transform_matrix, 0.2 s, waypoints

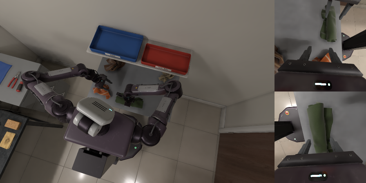R 308 -24 828, 7 7 -99, 100 -1 7, 66. L 371 165 872, -2 -57 -82, -100 2 1, 60. Base. Camera 66 -163 2041, 27 8 -96, 27 -96 0
right matrix: 0.005 0.998 0.070 0.308 0.997 -0.010 0.073 -0.024 0.074 0.070 -0.995 0.828; gripper: 0.066
left matrix: -0.012 -1.000 -0.016 0.371 -0.822 0.019 -0.569 0.165 0.569 0.006 -0.822 0.872; gripper: 0.060
base: 0.000 0.000 0.000

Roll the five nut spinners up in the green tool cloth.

right matrix: -0.015 0.988 0.155 0.298 0.984 -0.013 0.180 -0.029 0.179 0.155 -0.971 0.831
left matrix: -0.009 -1.000 -0.014 0.371 -0.823 0.015 -0.568 0.164 0.568 0.006 -0.823 0.872
base: -0.001 0.000 0.000
